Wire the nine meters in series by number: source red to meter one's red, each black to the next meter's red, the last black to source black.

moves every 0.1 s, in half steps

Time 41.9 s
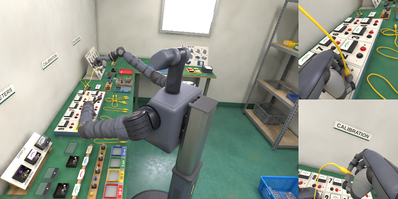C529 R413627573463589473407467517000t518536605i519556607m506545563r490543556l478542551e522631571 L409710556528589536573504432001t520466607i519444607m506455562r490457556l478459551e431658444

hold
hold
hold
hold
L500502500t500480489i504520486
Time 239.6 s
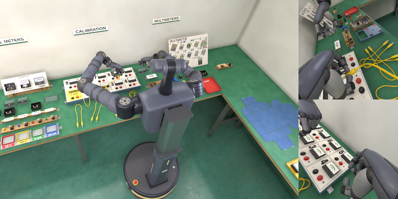C551 R507792564473594480426493567013t517527607i518567608m506544575r490540566l479539559e609772530 L459792538512596476410500456001t519466607i519444608m506455563r490457556l478458551e414743465

L483464483491466490500t501477484i505521484
L483464483491466490500
L483466483493466490500
L483466483493466488500
L483464483491466488500e477482453
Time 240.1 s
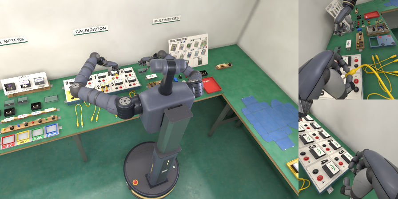C551 R507791564473594480426493567013t517527607i518567608m506544575r490540566l479539559e609772530 L455782533529593476429504430001t519466607i519444609m506455563r490457556l478458551e407741452

L483464483491466490500
L483466483491466490500
L483466483491466490500
L483464483493466490500
L483464481493466490500
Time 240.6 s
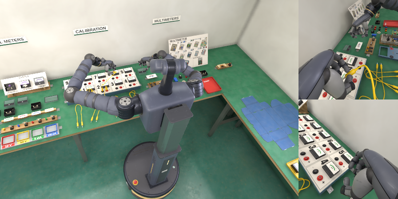C551 R507792564473594480426493567013t517527607i518567608m506544575r490540566l479539559e609772530 L451773529544588481455503411001t519466607i519444609m506455563r490457556l478458551e402737440

L483466481491466488500
L483468483491468490500
L485470485493470490500
L489476489496476492500
L493484490498484496500
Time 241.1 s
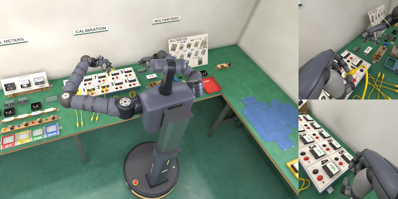C551 R507791564473594480426493567013t517527607i518567608m506544575r490540566l479539559e609772530 L447765525555583489480501402001t519466607i519444609m506455563r490457556l478458551e400734429

L496492496498494498500
hold
hold
hold
R498494496502496502500t500501500
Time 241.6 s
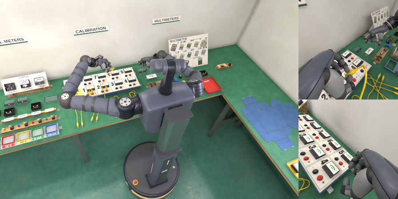C551 R507792564473594480426493567013t517527607i518567608m506544575r490540566l479539559e609772530 L447763525557582491485500401001t519466607i519444609m506455563r490457556l478458551e400733428

R498486492506490502500t500503499i500497499m500500499 L502500498t500477483
R495478486510482503500t500501500i499500500
R491470482514474503500t500503499i500497499
R491464480516470505500t500499500i500500501
R489462479518468507500m500500501
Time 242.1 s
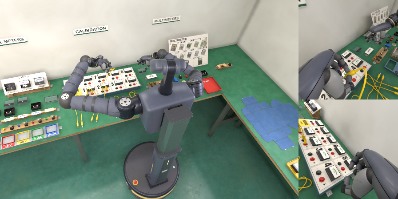C551 R505785561473595485416484552010t517530606i518565607m506543574r490540566l479539559e610770531 L447763525557582491484500401001t518466607i518444609m506455563r490457556l478458551e400733427

R491462478518468507500
R491462476518468505500
R491462478516468505500
R489462479516468505500
R489462479516468505500
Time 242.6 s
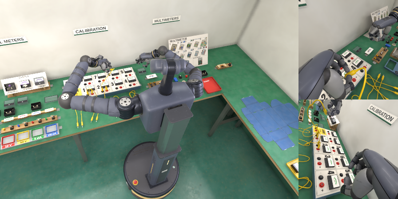C551 R502775556471596493406474522011t517528606i518566608m506543575r490540566l479539559e608767533 L447763525557582491485500401001t518466607i518444609m506455563r490457556l478458551e400733427

R489462477518468507500
R491464478518468507500
R491462478516468505500
R491462478516468505500
R491464478516468505500 L500500500500498500500
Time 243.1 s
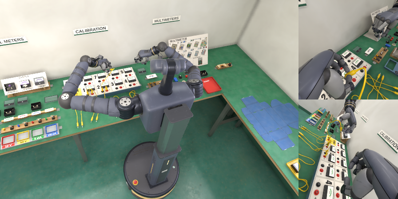C551 R500766550468595499406468492011t517528606i518566608m506543575r490540566l479539559e604764535 L447763525557582491484500401001t518466607i518444609m506455563r490457556l478458551e400733427

R491464478518468505500
R491462478518468505500
R491462478516468507500
R489464479516470507500
R485468479516470505500 L500500498
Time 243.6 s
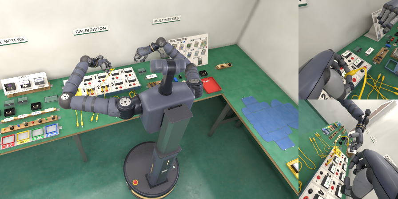C551 R497756545462592504415467459012t517528606i518566608m506543575r490540566l479539559e598761538 L447763525557582491485500401001t518466607i518444609m506455563r490457556l478458551e400733427

R479472477518468505500
R465482476518468505500
R449492475518468505500
R438498473516468505500
R434502472516468505500
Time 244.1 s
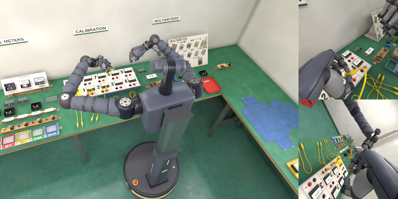C551 R487751539456590507433472432012t517528606i518566608m506543575r490540566l479539559e584758540 L447763524557582491485500401001t518466607i518444609m506455563r490457556l478458551e400733427

R432504472518468507500
R432504472518468507500e432482496
R432504472518470505500
R432504472518470505500
R432504472518468507500
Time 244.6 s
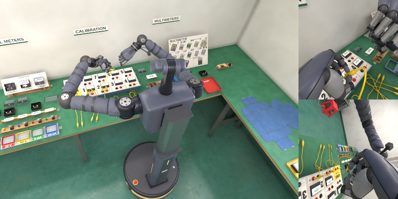C551 R467752531449586508460484410012t517528606i518566608m506543575r490540566l479539559e565753538 L447763524557582491485500401001t518466607i518444609m506455563r490457556l478458551e400733427

R434504474518468507500
R436504473516470505500
R441504475514472505500e443462483
R455502480512480505500e461462490
R471500490508488504500e476472493 L500498500
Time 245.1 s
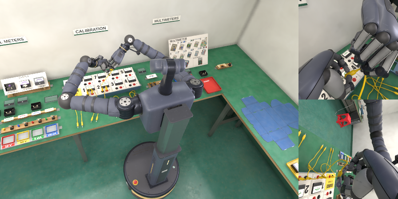C551 R451753524443582505485496401012t517528606i518566608m506543575r490540566l479539559e548745534 L447764524557582491485500401001t518466607i518444609m506455563r490457556l478458551e400733427

R488500495504494502500
hold
hold
R502498500500500500500
hold
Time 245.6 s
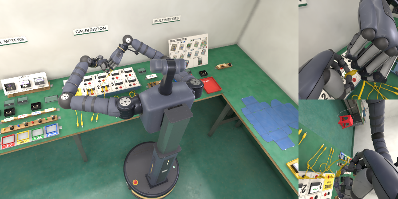C551 R449753523442582505488498401012t517528606i518566608m506543575r490540566l479539559e547743533 L447763524557582491485500401001t518466607i518444609m506455563r490457556l478458551e400733427

R498502500
R496510500502504500500
R494520498506508502500e510498507
R492526496508510504500e521498511
R494528498506508504500
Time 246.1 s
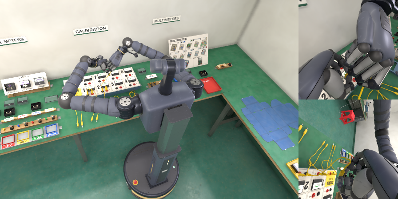C551 R447757523442581511483501401012t517528606i518566608m506543575r490540566l479539559e549743534 L447763524557582491485500401001t518466607i518444609m506455563r490457556l478458551e400733427

R496526498504506502500
R500520500
R502512500
R502508500
hold
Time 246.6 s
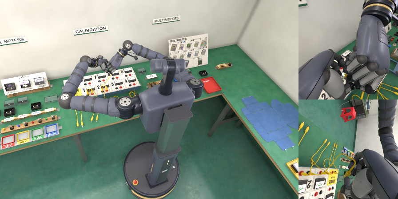C551 R447761523442580514481503402012t517528606i518566608m506543575r490540566l479539559e550746535 L447763524557582491485500401001t518466607i518444609m506455563r490457556l478458551e400733427

R502500500
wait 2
Rt500505501i500495500
hold
Rt500504500i500494500
Rt500502500i501494500
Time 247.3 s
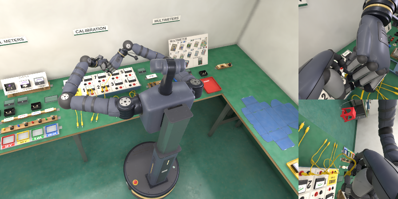C551 R447762523442580514481503402005t517532607i518561608m506543575r490540566l479539559e550746535 L447763524557582491485500401001t518466607i518444609m506455563r490457556l478458551e400733427

Ri501494500
Rt500502500i501494500
Rt500500499i500499499
Rt501508495i502491494m500500498r500500499l500500499
Rt502517490i503483488m500500497r500500497l500500497
Rt503522486i505478484l501500497
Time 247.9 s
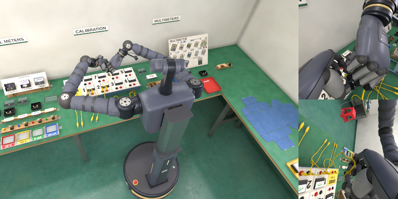C551 R447761523442580514481503402001t518534606i519557608m506544573r490540565l478539558e550746535 L447763524557582491485500401001t518466607i518444609m506455563r490457556l478458551e400733427

Rm500500497r500500497 Lt502477482i505521485
Rt503522486m500500497r500500497l501501498
Ri505477483m500500497l501501498
Rm500500497r500500497l500500498
Rt502523485m500500497r500500497l500500498
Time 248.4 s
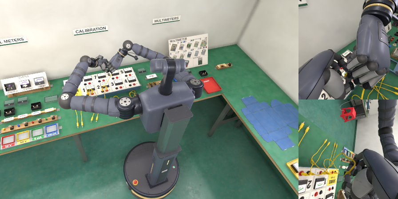C551 R447761523442580514481503402000t518534607i519556609m506544568r490540560l479540554e550746535 L447763524557582491485500401001t517465607i518443610m506455563r490457556l478458551e400733427

Lt501488492i503513492
Rm500500497r500501497l500501498 Lt500501500i500501500
Lt500502500i500499500
Lt500503500i500497500
Rm500501498r499501499l500501499 Lt500504500i499495500
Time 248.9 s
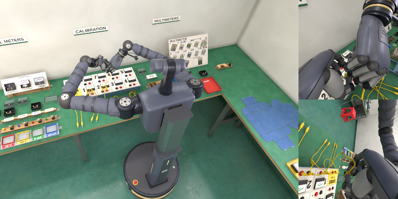C551 R447762523442580514481503402000t518535607i519556609m506544565r490541557l479541552e550746535 L447763524557582491485500401003t517467607i518443610m506455563r490457556l478458551e400733427

Lt500507500i499491499m500501503r500501502l500501501
Lt500506501i499491499m500501507r500504504l501503503
Ri505476482r500502499 Lt500504500i499494499m500502507r500501505l501502505
Li500498499m500501507r500501503
Lt500500499m500500505r500500506l500500502
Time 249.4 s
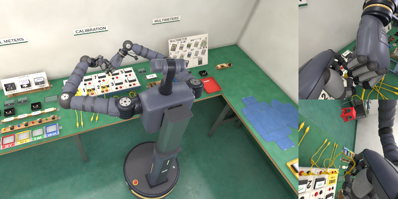C551 R447762523442580514481503402001t517534607i519556610m506545563r490543556l478542551e550746535 L447763524557582491485500401014t517474607i517433609m506457570r490459560l479461555e400733427

Rt503524484i505476481 L496498500l500500502
L490494503r500501505
L472492506m500500501r500500502
R500500500500502500500 L451492511l501500502e500494506
R500500502498504498500 L437494513500500502500e500494508
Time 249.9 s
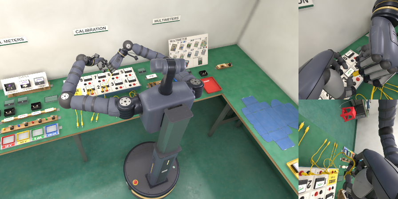C551 R447761523442580514480503402001t516535607i519556610m506545563r490543556l478542551e551746535 L439762526557582491485500401014t517474606i517433608m506457574r490460566l479461558e400733428

R504502504494510496500 L435496512500500504500e500496508
R506506506490518497500 L450496505500498506500l500500501
R509506510484524495500 L474488493503496510500l500500501
R511506511482528493500 L497480482503494512500
R513508511481532491500 L511476477501494514500
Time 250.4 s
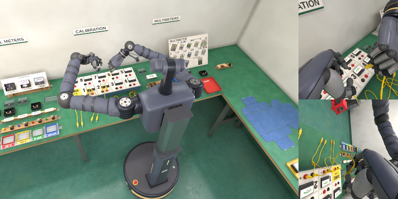C551 R449763526449585515461492408001t516535607i519556610m506545563r490543556l478542551e554748536 L430759525550586494489500401014t517474606i517433608m506457574r490460566l479461559e400731426

R513508509479532491500 L515474475501496514500
R511508513480532493500 L515476475501496514500
R511508513480532493500 L515476475501494514500
R511510513481532491500e523498509 L515476475501494514500
R511510511481532491500 L515474475501494514500
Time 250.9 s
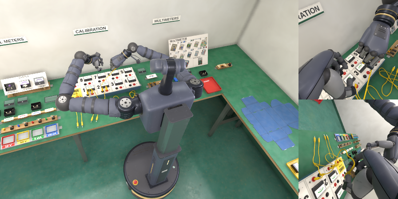C551 R453766529460591512435481427001t516535607i519556610m506545563r490543556l478542551e559750538 L434753519539592497494499400014t517474606i517433608m506457574r490460566l479461559e399728420

R511508511480532493500 L515474475501496514500
R511508513480532493500 L515476475501496514500
R511508515479532491500 L515478477501494514500
R511508513481532491500 L515476477501494514500
R511508511482530493500 L515476475501496514500
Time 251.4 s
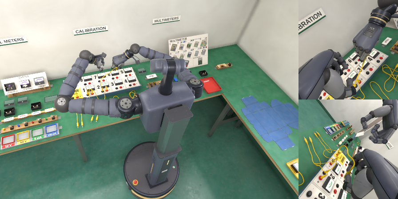C551 R456768532470595505415476453001t516535607i519556610m506545563r490543556l478542551e564751539 L437747512526596500499500400014t517474606i517433608m506457574r490460566l479461559e400726416

R511508513480532493500 L515478477501496512500
R511510515479532491500 L511484483500496508500
R511510513481532491500 L506490492500498506500
R511510515481532491500 L502496496
R511510515480532493500
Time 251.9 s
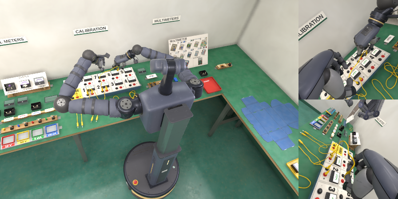C551 R459771536477597495404477485001t516535607i519556610m506545563r490543556l478542551e568751540 L439744509520598501501501400014t517474606i517433608m506457574r490460566l479461559e400724415

R511512513480532493500 L502500500
R511522511479532491500
R509540512481530491500e512510499
R507558510481530491500e514518497
R506574508479532491500
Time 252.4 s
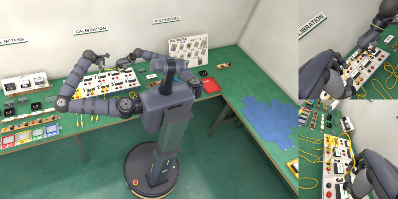C551 R461779538481597484402483513001t516535607i519556610m506545563r490543556l478542551e572754540 L439744509521598501501501400014t517474606i517433608m506457574r490460566l479461559e400724415

R504582506480532493500
R504586506482530493500
R504582506486526493500
R504576504488520495500
R502560502492514496500
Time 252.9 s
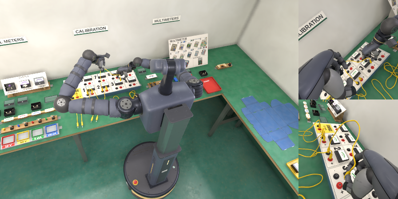C551 R462803539482595473409495541001t516535607i519556610m506545563r490543556l478542551e573764536 L439744509521598501501500400014t517474606i517433608m506457574r490460566l479461559e400724415

R500542502
R500522500
hold
hold
hold
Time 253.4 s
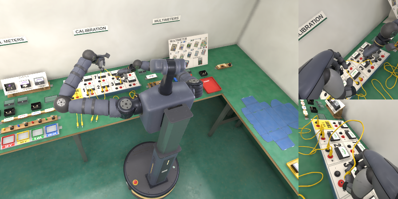C551 R462807539482595473409495542001t516535607i519556610m506545563r490543556l478542551e573767535 L439744509521598501501500400014t517474606i517433608m506457574r490460566l479461559e400724415

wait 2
R500512500
R500522500
R500530498500500502500
R500530500e502508496
R500526500
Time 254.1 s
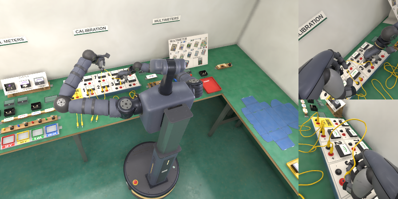C551 R462813539482594473409494542001t516535607i519556610m506545563r490543556l478542551e573770534 L439744509521598501501500400014t517474606i517433608m506457574r490460566l479461559e400724415

R500514500
R500508500
R500502500
hold
hold
hold
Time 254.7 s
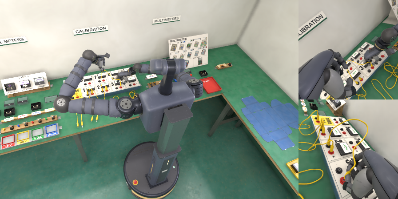C551 R462815539481594473409494542001t516535607i519556610m506545563r490543556l478542551e573770533 L439744509521598501501500400014t517474606i517433608m506457574r490460566l479461559e400724415

R502504500
R502508500
R502510500
R500508500
R500508500
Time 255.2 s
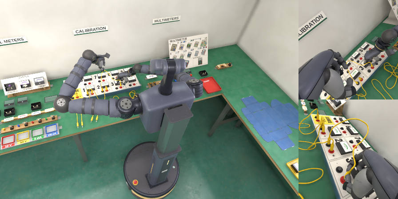C551 R462817539481594473409494542001t516535607i519556610m506545563r490543556l478542551e573771533 L439744509521598501501500400014t517474606i517433608m506457574r490460566l479461559e400724415

R502508500
R502508498
R502508500
R502510500
R500510500
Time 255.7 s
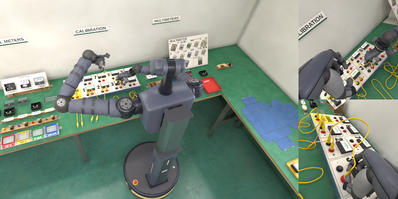C551 R462818539481594473409494542001t516535607i519556610m506545563r490543556l478542551e573772533 L439744509521598501501501400014t517474606i517433608m506457574r490460566l479461559e400724415

hold
R502508498
R502510500
R502512500
hold
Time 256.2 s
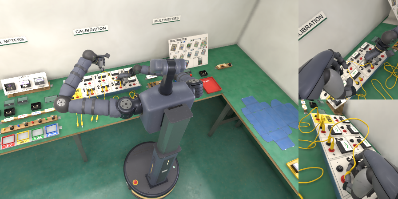C551 R462818539481594473409494542001t516535607i519556610m506545563r490543556l478542551e573772532 L439744509521598501501501400014t517474606i517433608m506457574r490460566l479461559e400724415

R502512500
hold
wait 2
R502516500
R502518500
R502520500
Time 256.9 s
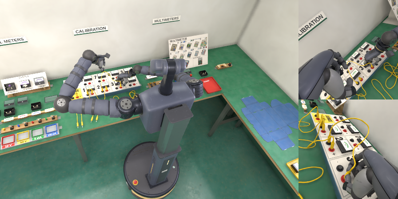C551 R462819539481594473409494542001t516535607i519556610m506545563r490543556l478542551e573772532 L439744509521598501501501400014t517474606i517433608m506457574r490460566l479461559e400724415

R502518500
R502518498
R502520500
R502522500
hold
R502524500
hold
